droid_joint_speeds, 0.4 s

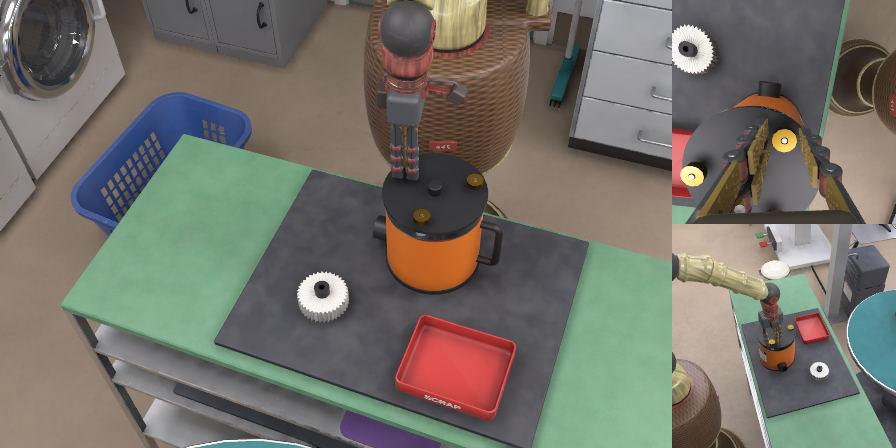R joints 8 -3 28 106 0 48 89, 491 -63 1081, 0 0 -100, -99 13 0, 35. Torso joints 262. Base. Camera 1472 -16 2124, -62 -12 -78, -10 99 -7

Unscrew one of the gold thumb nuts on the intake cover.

[0.00, 0.00, 0.00, -0.01, -0.01, 0.01, 2.09, 0.88, 0.000, 0.000, 0.000, 0.000]
